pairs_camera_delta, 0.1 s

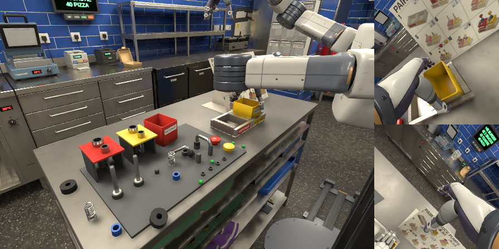R 136 -466 871, 0 89 45, -86 -23 46, 96, tips 15 -12 123, 21 106 124, 4 106 125, -13 107 122, -28 104 102. L 280 -96 921, 2 88 48, 67 35 -66, 96, tips 15 22 118, 21 -115 118, 4 -116 120, -13 -116 116, -28 -113 96. Base. Camera 421, 0 -89 -45

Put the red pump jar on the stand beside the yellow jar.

L: position x=-9 y=-20 z=-15 rotation rx=+0.0 ry=-0.2 rz=-0.1 thumb thumb_x=-1 thumb_y=+2 thumb_z=-2 index index_x=+0 index_y=-3 index_z=-2 middle middle_x=+0 middle_y=-2 middle_z=-2 ring ring_x=+0 ring_y=-3 ring_z=-2 little little_x=+0 little_y=-2 little_z=-2
